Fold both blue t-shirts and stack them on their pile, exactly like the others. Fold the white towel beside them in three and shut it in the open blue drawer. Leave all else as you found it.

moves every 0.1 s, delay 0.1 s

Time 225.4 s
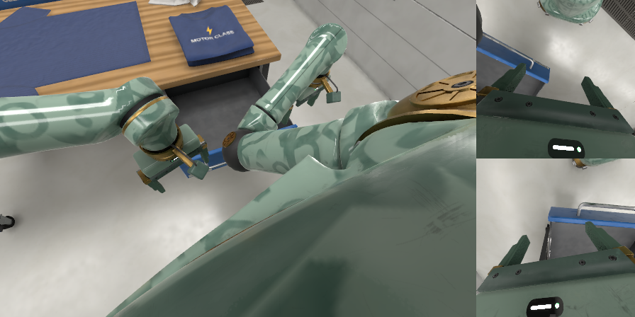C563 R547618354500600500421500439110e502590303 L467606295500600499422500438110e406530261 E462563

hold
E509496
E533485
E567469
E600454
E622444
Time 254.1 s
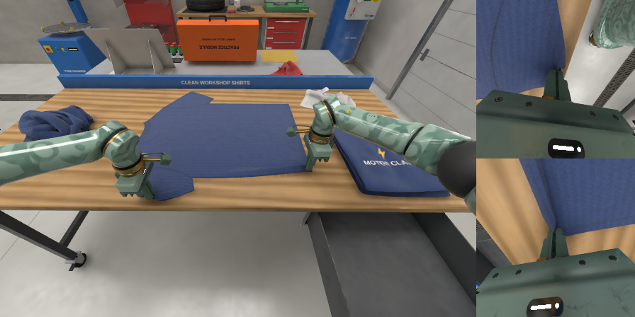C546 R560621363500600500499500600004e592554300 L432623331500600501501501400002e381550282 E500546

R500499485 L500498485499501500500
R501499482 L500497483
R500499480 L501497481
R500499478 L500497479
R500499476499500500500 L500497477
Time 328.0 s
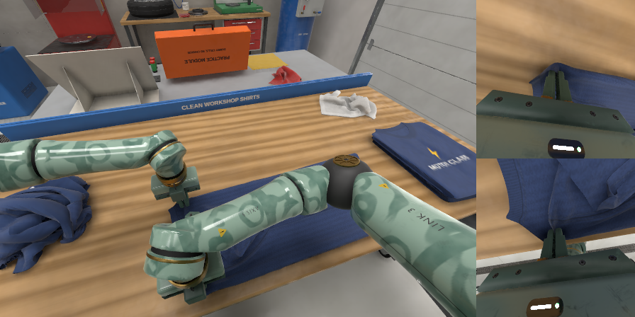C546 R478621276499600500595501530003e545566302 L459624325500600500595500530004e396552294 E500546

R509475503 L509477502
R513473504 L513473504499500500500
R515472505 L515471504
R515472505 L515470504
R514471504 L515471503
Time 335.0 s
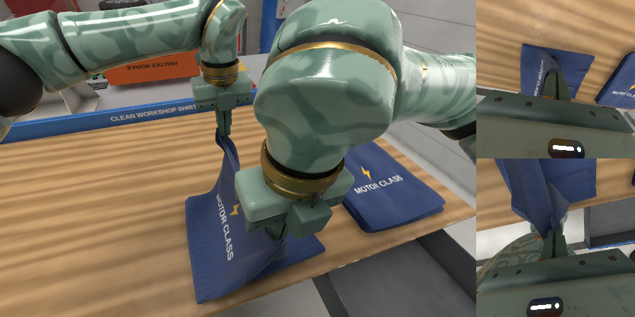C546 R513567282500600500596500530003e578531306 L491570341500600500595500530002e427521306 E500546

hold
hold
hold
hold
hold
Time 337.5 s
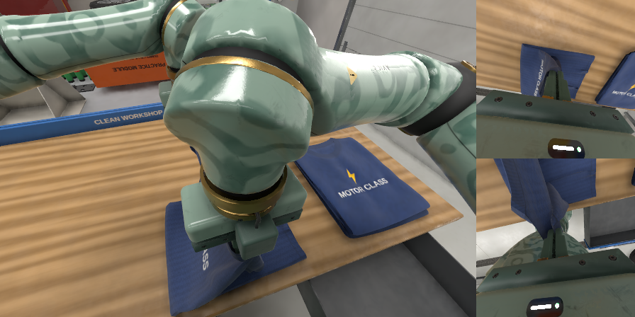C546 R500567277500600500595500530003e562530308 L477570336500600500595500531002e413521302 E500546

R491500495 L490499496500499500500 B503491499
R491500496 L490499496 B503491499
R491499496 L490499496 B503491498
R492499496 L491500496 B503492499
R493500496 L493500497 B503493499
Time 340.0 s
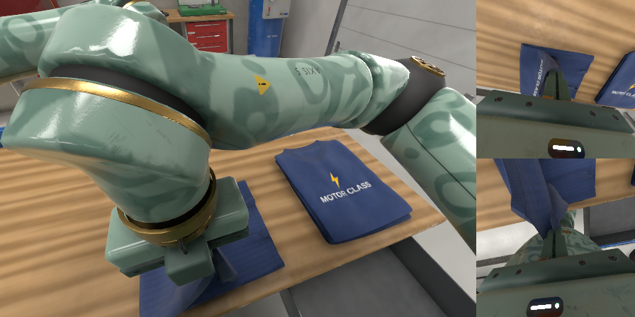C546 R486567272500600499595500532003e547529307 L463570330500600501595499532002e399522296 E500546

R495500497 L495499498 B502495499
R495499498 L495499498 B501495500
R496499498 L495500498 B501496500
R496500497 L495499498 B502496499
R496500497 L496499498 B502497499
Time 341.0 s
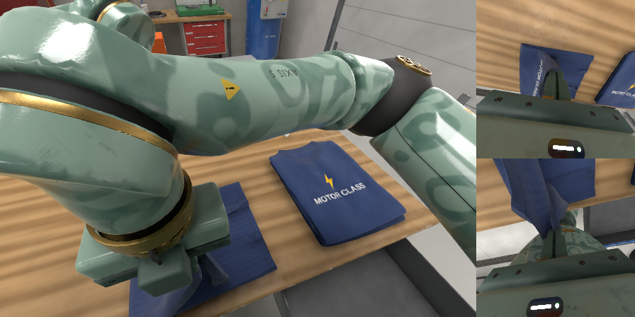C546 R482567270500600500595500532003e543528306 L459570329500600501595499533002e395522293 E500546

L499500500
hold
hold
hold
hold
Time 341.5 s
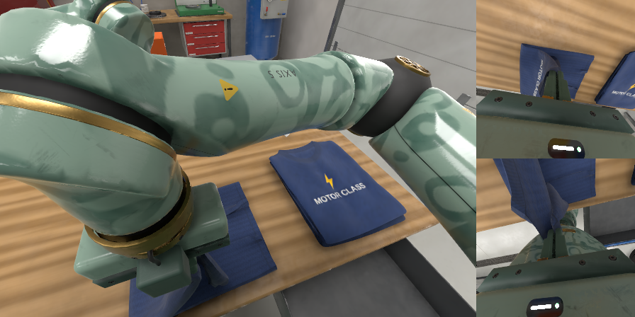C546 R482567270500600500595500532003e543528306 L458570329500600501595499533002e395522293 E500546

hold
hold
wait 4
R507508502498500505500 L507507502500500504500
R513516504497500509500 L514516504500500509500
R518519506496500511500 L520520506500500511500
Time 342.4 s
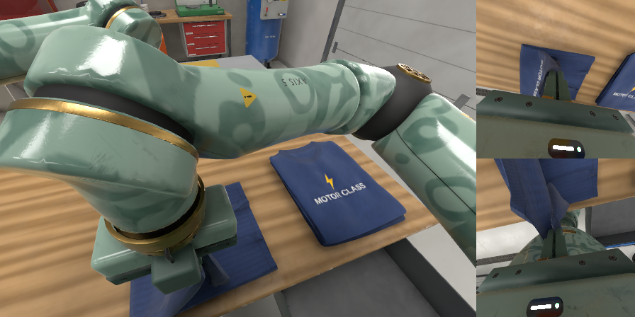C546 R484570271496600498595505532003e546531307 L461573329497600500594503533002e398522295 E500546

R517518505496500511500 L519518506500500511500
R515518504496500511500 L516517505500500510500
R515518504496500511500 L516518505500500510500
R516519505497500511500 L517518505500500511500
R517519505497500511500 L518518505500500511500
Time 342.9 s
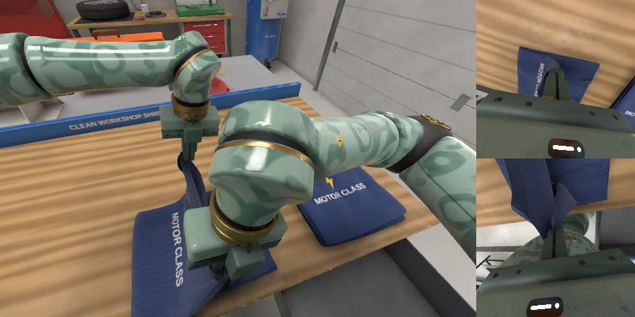C546 R492580274475596491591527531003e567549307 L470583332476597499592523532002e415522303 E500546

R515519504497500509500 L516519505500500509500
R513521504497500508500 L514521504500500507500
R513522503497499507500 L513522504501500507500
R514522503498500506500 L514522504501500507500
R514521504498500506500 L515521504500500507500
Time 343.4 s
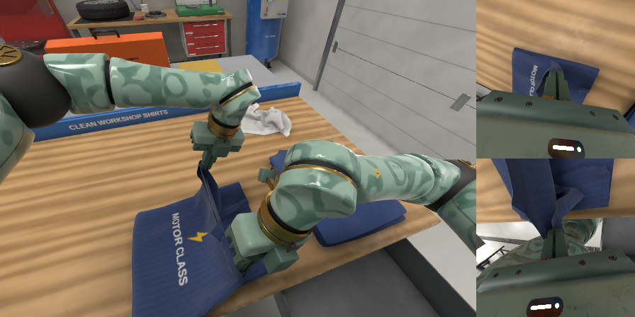C546 R500591277460591486586542530003e588564298 L478595335461592499587537533002e433526307 E500546

R513521504498500507500 L515521504500500506500
R513521504497500507500 L514522505500500506500
R513521504497500507500 L513522505500500507500
R511522504498501506500 L512522504501501507500
R510524503498501506500 L511524503501501506500
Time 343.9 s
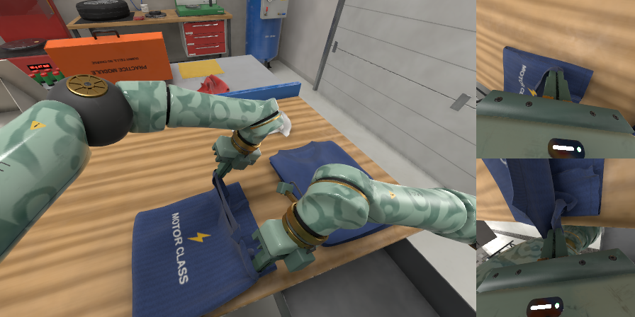C546 R508603280450584482580554528003e604573284 L485607337450586498581548533002e450534307 E500546

R509524503498500506500 L510524503500500506500
R509524503498500506500 L510524503500500506500
R509524503498500506500 L511524502500500506500
R508522502499500506500 L510523502501500506500
R505513501 L506513501
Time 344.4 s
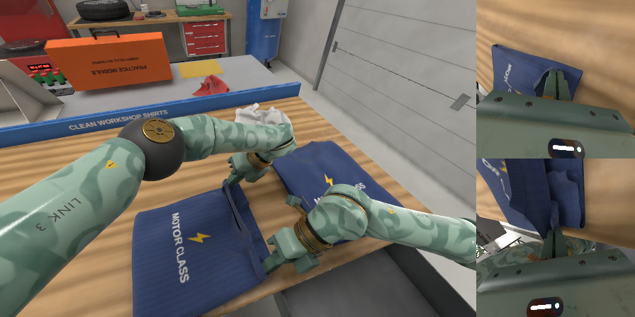C546 R513617282441578479573563526003e613578271 L491620339440580498575557533002e468546302 E500546

R502504500500501501500 L502504500
L499500500500501500500
hold
L500499500
hold
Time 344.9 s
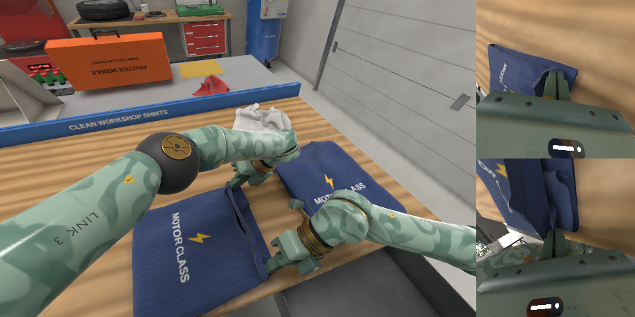C546 R514619282439577480572564525003e615578268 L492622339438579499574559532002e473550299 E500546

hold
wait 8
R501501502499499502500 L502501500500500501500
R502501505498499504500 L504501500501500502500e508511494
R503501507498500504500 L507501500502501502500e506519493
R502501506498500504500 L504501500502501502500e504523493
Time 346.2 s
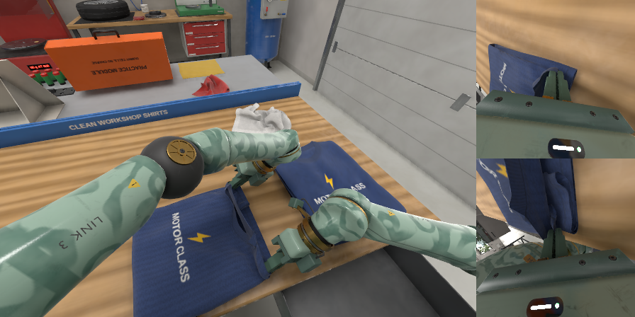C546 R514619284437575478570567525003e615578268 L493622340437578499574559533002e475552298 E500546

R501501504 L500501500501500502500e503516494
R500500501500500501500 Le502506498
hold
hold
hold
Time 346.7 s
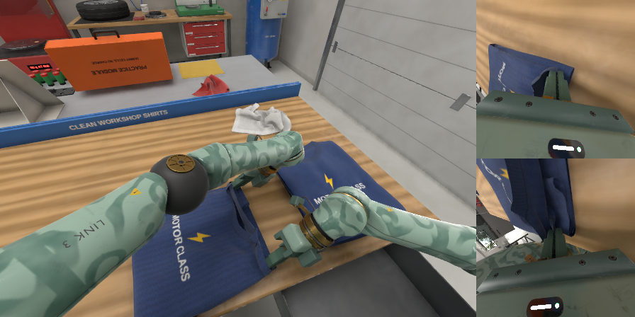C546 R515620285435572477568570524003e616579267 L494623340436577501573560533002e476558296 E500546

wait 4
R501500500501500499510 L501499500500500499510
R502500500501500498513 L502499500501500497514
R503499500501500497500 L502499500501500497500
R502499500501500497508 L501499500501500497508
R502499500501500497500 L502499500501500497500e493494506
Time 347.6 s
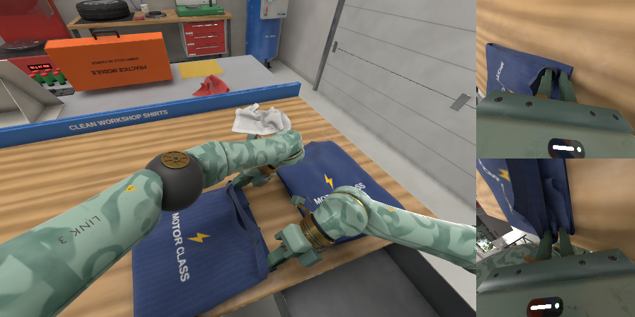C546 R515620285436574478570567524016e616578267 L495623340438578502574558533016e474558297 E500546

R504499500502500496500 L503499501501501496500e493493506
R511500503503500491500 L510500503502501492500
R518501507505500486500 L518500505504502487500
R522501509506500484500 L522501506505502485500e489495506
R521499509506500484506 L521499506505502485505e488493507
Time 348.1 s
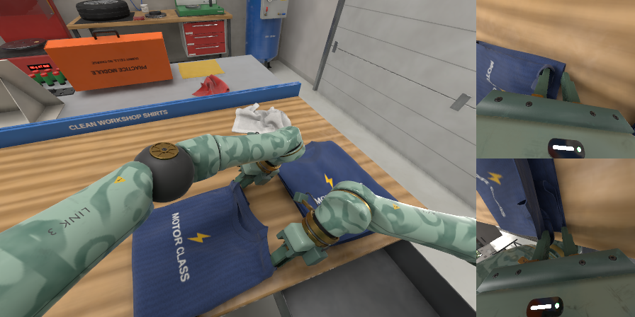C546 R520620287447583482578556527024e616575270 L500623341449586506582547534024e469556300 E500546

R514492506505499485500 L515492504503501487500e484490508
R506485503504499486511 L508484502501501489506e480487510
R503482502504500487500 L503481501500501490500e478487509
R502481502504500487517 L503480501499500490505
R502481502504499487500 L504480501499500490500
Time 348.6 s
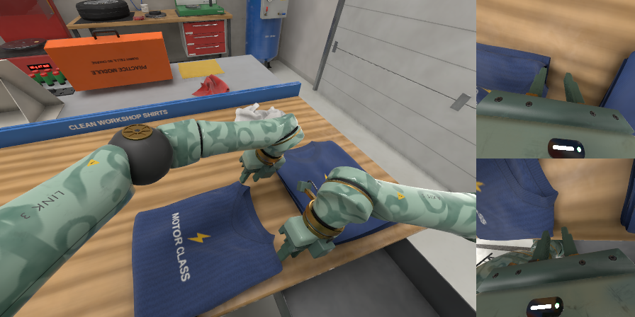C546 R527614290471595490590530531024e613567279 L507618343470595511591525534035e460550304 E500546

R502482502504499488500 L503482501500501491500
R502488501503500493500 L501489500500501494500
R501496500501500497500 L500496499
hold
hold
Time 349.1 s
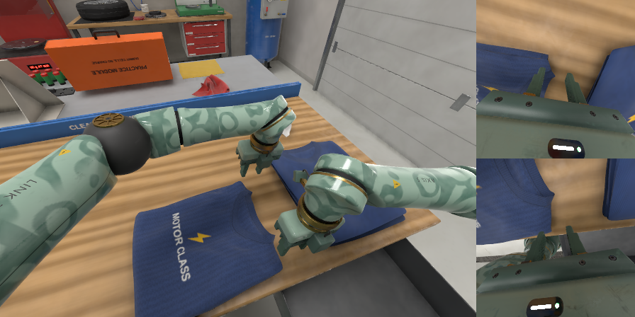C546 R528608291487599496594514532041e607561288 L508611344482598511593513533040e453548307 E500546

hold
hold
hold
R497500499500507500500 L499501499499507499500
R495501498500514500503 L497502498497514498503
R494502498500517500500 L496502498497517498500
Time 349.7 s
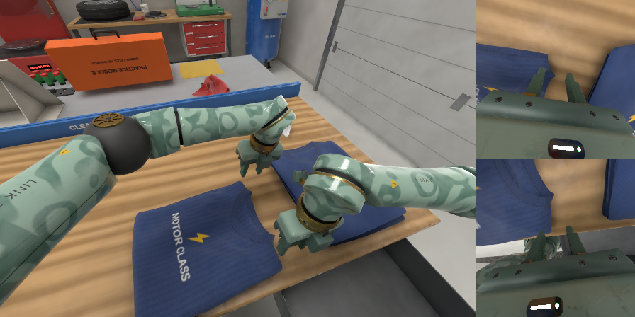C546 R527608291487599496595514529041e606561289 L508611344483598510595513529040e452548307 E500546

R494503498500518500500 L496502499497517498500
R495503498500518500500 L497502499497517498500
R495502498500517499500 L496502498497517498500
R495502498500517499500 L496503497497518498500
R494502498501517500503 L495503498497517498504
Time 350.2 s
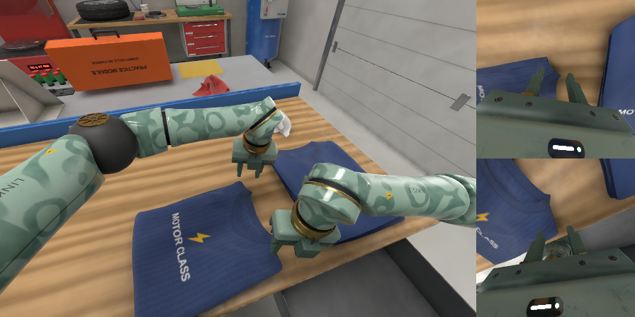C546 R524609290486599500599514496044e603566289 L506612343490599509599510497043e446548307 E500546

R495502498501517500500 L496502498497517498500
R495502499500517500500 L496502498497517498505
R495503498500517499500 L497502498496517498500
R495503498500517499503e493501505 L496502498496517498506
R496502498500517500500e494496506 L496502498497517497500
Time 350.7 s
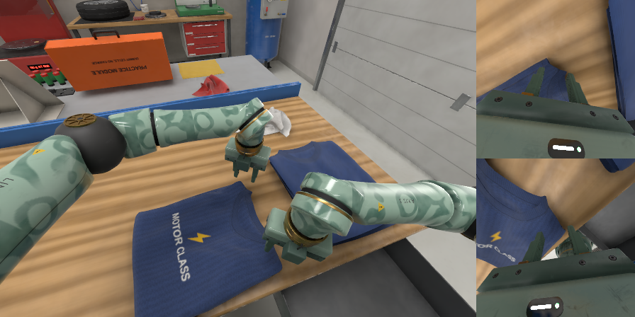C546 R522611290487599505593514465047e600570289 L504614342496600505593505465043e441549308 E500546

R495501498500517500500e494495507 L496502498497517497500
R495502498500517499500e493495508 L496502498497517498500
R496502499501517499500e492495507 L496502498497517498503
R496502498501517500500e492496506 L496502497497517498500
R495502498500517500504e492496507 L496502497497517498500
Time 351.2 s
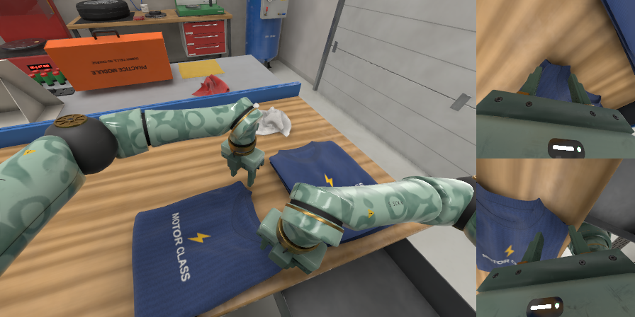C546 R519612289489599509576514437050e596568293 L502615341501600499577498436052e438549308 E500546

R495502498500517500500e491495507 L496502498497517498500
R496502498500517500500e491495506 L495502498497517498500
R496502498500517500500e490495506 L495502497497517498500
R495502498500517499500e489495508 L496502497497517498504
R496502498500518499500e489495507 L496502498497517498500
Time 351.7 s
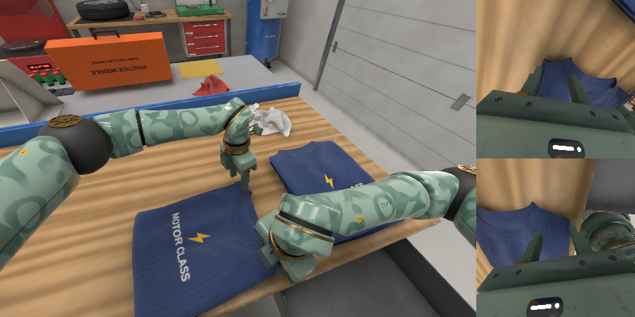C546 R517613288492599512552514416054e591565296 L499617340504600492553491415052e435549308 E500546

R496502498500516500503e490496506 L496502498497516498500
R498501499500510500500e494497504 L497501498498510499500
hold
R500500499
hold
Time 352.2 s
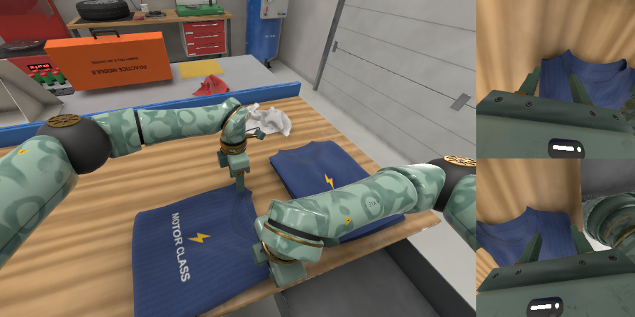C546 R515614287495599513532514406057e587563299 L498617339504599487533486406056e435549308 E500546

hold
hold
R500507498 L498506500
R500514497500500500503 L496513500
R499516496 L495516501500501500500
R499515496 L495514501
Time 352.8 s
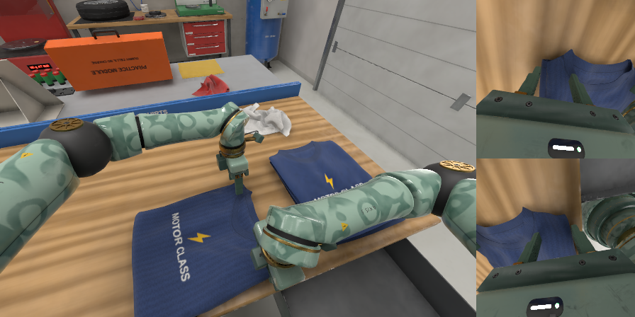C546 R515618287495599513532514406060e587565298 L496621339504599487533486407056e435550307 E500546

R500509497 L497508500
R500503499 L499502500
hold
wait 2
R500500499 L500501499
R500501499 L500502499
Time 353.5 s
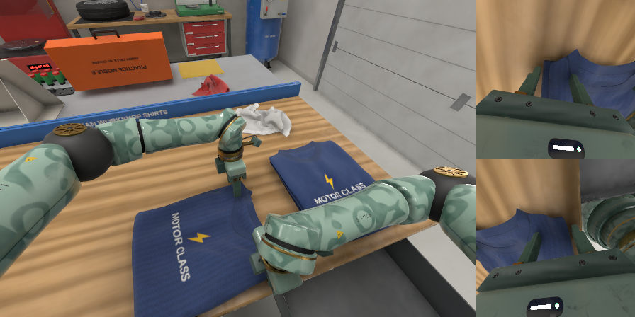C546 R515622286495599513532514406060e587568297 L495624339504599487532486406056e435552307 E500546

R500502499 L500503499
R500502500 L500503500
R500502500 L500503500
L500503499
R500501499 L500503499
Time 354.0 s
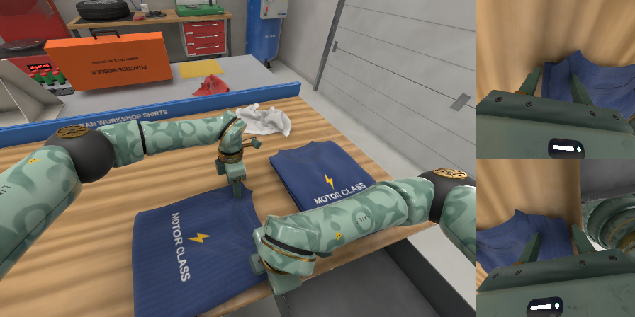C546 R515623286495599513532514406060e587568297 L495626339504599487532486406056e435553307 E500546

R500502499 L500503500
R500502500 L500503500
R500502500 L500503499
hold
hold
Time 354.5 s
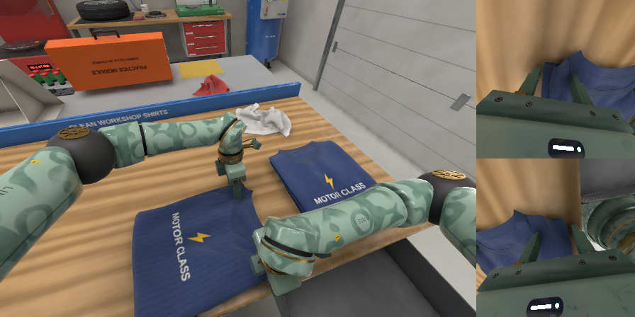C546 R515624286495599513532514406060e587569297 L495627339504599487532487406056e435554307 E500546

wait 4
R500501500
R500502500
hold
R501501500
hold
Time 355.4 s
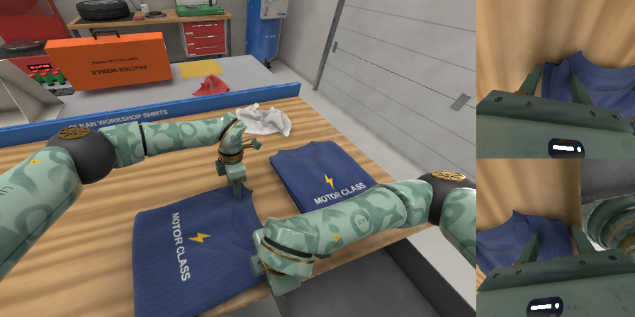C546 R515624286495599513532514406060e587569297 L495627339504599487532487406056e435554307 E500546

R500502500
hold
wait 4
R500502500501500500494 L500503499499500499494
R499502501502500500500 L500503498498500499500
R499502503502500500489 L501503497497500499489
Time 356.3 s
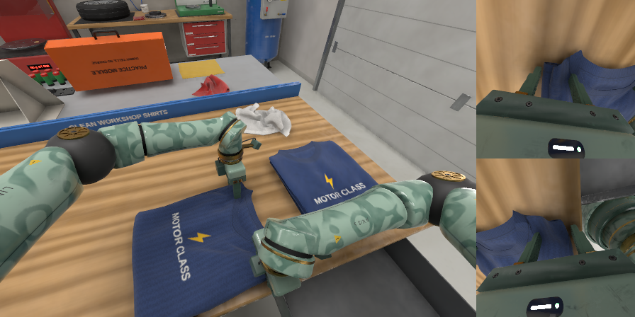C546 R515625286495599514533515407054e587570297 L495627339505599487532486406051e435554307 E500546

R499502504502500501500 L501503496497500499500
R499502503502500501490 L501503496497500499490
R499502504503500501490 L501503495497500499490
R499501503503500501494 L501503497498500499495
R499502504 L501503497497500499500
